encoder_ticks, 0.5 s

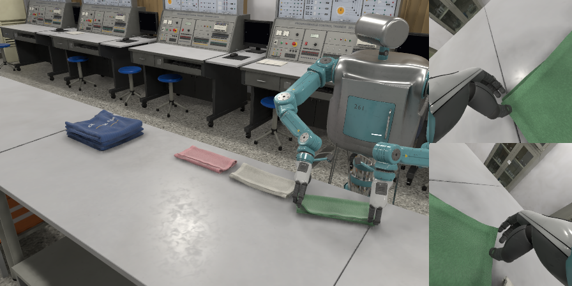R joints 76 16 -84 69 33 -51 58, 660 -58 843, 14 3 -99, 97 18 14, 33, tips 15 24 124, 21 84 125, 4 61 125. L joints 57 15 -38 73 23 -93 48, 597 177 844, -27 -9 -96, -90 -32 29, 30, tips 15 -24 124, 21 -70 125, 4 -69 126. Torso joints 285. Base. Camera 1742 376 1598, -72 -55 -42, -61 79 0
2910,2235,1089,2830,2422,1463,2707,33,15,24,124,21,84,125,4,61,125,2694,2222,1612,2884,2310,989,2597,30,15,-24,124,21,-70,125,4,-69,126,285,0,0,2048

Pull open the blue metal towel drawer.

2916,2238,1090,2825,2394,1486,2721,33,15,24,124,21,84,125,4,61,125,2702,2224,1607,2872,2288,1020,2594,30,15,-24,125,21,-70,125,4,-69,126,286,0,0,2048
